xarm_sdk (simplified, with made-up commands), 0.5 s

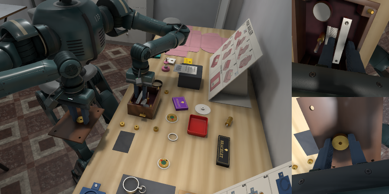R 319 -215 133, 0 -1 -100, -92 -40 0, 29. L 328 81 57, 0 0 -100, -92 -39 0, 23. Base. Camera 804 -472 646, -48 60 -63, 77 64 2
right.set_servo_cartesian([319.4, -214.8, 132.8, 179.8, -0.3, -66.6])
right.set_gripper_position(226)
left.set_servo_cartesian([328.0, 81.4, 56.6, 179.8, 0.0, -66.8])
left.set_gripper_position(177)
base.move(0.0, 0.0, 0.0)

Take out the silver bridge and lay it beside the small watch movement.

right.set_servo_cartesian([319.4, -214.8, 133.1, 179.8, -0.3, -66.6])
right.set_gripper_position(1)
left.set_servo_cartesian([328.1, 80.9, 54.4, 179.9, -0.1, -67.3])
left.set_gripper_position(0)
base.move(-0.1, 0.0, 0.0)
